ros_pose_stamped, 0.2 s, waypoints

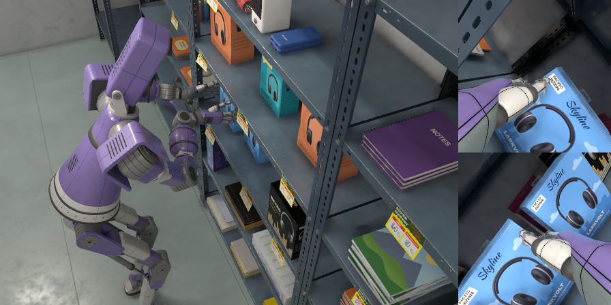R 523 259 139, 62 76 -18, 73 -65 -21, 33, tips 68 88 87, 32 131 108, 6 140 115, -21 132 109. L 527 312 141, 65 -74 -19, -71 -67 21, 34, tips 69 -88 86, 32 -132 108, 6 -141 114, -21 -134 109. Base. Camera -59 -1254 1467, 27 65 -71, 92 -38 0
right_pose: {position: {x: 0.5231, y: 0.2593, z: 0.1388}, orientation: {x: -0.724, y: -0.252, z: -0.547, w: 0.336}}
right_gripper: {position: 0.0333}
right_thumb: {thumb_x: 0.0685, thumb_y: 0.0876, thumb_z: 0.0866}
right_index: {index_x: 0.0322, index_y: 0.1313, index_z: 0.1082}
right_middle: {middle_x: 0.0058, middle_y: 0.1405, middle_z: 0.1149}
right_ring: {ring_x: -0.0211, ring_y: 0.1320, ring_z: 0.1093}
left_pose: {position: {x: 0.5271, y: 0.3125, z: 0.1406}, orientation: {x: 0.733, y: -0.243, z: 0.548, w: 0.322}}
left_gripper: {position: 0.0337}
left_thumb: {thumb_x: 0.0688, thumb_y: -0.0877, thumb_z: 0.0861}
left_index: {index_x: 0.0324, index_y: -0.1319, index_z: 0.1077}
left_middle: {middle_x: 0.0057, middle_y: -0.1408, middle_z: 0.1141}
left_ring: {ring_x: -0.0209, ring_y: -0.1336, ring_z: 0.1087}
base: {forward: 0.0000, left: 0.0000, turn_left: 0.000}

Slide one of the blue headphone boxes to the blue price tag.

right_pose: {position: {x: 0.5491, y: 0.2716, z: 0.1378}, orientation: {x: -0.718, y: -0.265, z: -0.541, w: 0.349}}
right_gripper: {position: 0.0181}
right_thumb: {thumb_x: 0.0686, thumb_y: 0.0874, thumb_z: 0.0868}
right_index: {index_x: 0.0322, index_y: 0.1222, index_z: 0.1135}
right_middle: {middle_x: 0.0066, middle_y: 0.1370, middle_z: 0.1177}
right_ring: {ring_x: -0.0202, ring_y: 0.1243, ring_z: 0.1144}
left_pose: {position: {x: 0.5546, y: 0.3125, z: 0.1388}, orientation: {x: 0.727, y: -0.250, z: 0.548, w: 0.330}}
left_gripper: {position: 0.0183}
left_thumb: {thumb_x: 0.0691, thumb_y: -0.0875, thumb_z: 0.0861}
left_index: {index_x: 0.0322, index_y: -0.1217, index_z: 0.1142}
left_middle: {middle_x: 0.0067, middle_y: -0.1379, middle_z: 0.1158}
left_ring: {ring_x: -0.0191, ring_y: -0.1254, ring_z: 0.1149}
